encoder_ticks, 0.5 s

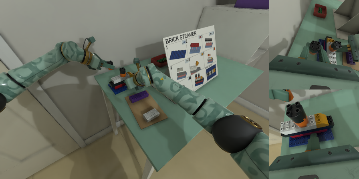R joints 92 -8 -73 59 -142 60 -2, 685 194 21, 44 57 -69, 79 -61 1, 0. L joints 82 60 -52 89 -103 57 -35, 717 316 98, 65 -50 -57, -61 -80 1, 31. Torso joints 120. Base. Camera 255 25 394, 71 23 -67, 31 -95 0
3100,1954,1216,2721,432,2726,2020,0,2983,2734,1456,3057,876,2698,1651,31,120,0,0,2048

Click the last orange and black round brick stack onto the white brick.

3097,1948,1212,2704,438,2729,2011,0,2951,2807,1460,3289,760,2670,1883,0,119,0,0,2048
